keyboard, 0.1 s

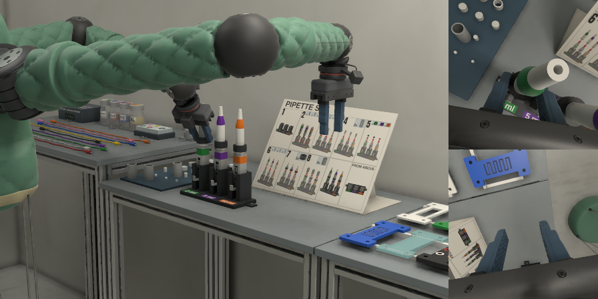R 260 318 1777, 0 100 0, -71 0 -70, 46. L -64 419 2184, 28 82 50, 87 0 -49, 37. Camera 591, 0 20 98, 100 0 0

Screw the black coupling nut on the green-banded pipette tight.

L> e11 x6
